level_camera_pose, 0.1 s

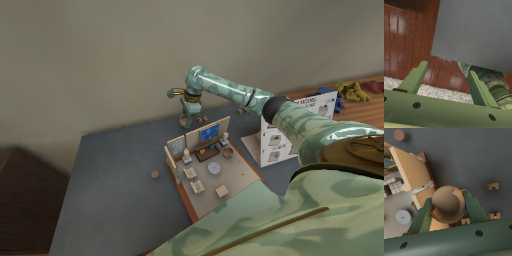R -29 454 442, -22 97 -8, -36 -1 93, 51. L -433 331 11, 0 100 0, 95 0 31, 70. Base. Head -30 49. Camera 650, 0 75 66, 100 0 0
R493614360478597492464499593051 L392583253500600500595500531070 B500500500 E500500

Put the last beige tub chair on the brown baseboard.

R503608354477597492470500595041 L392583253500600500595501531070
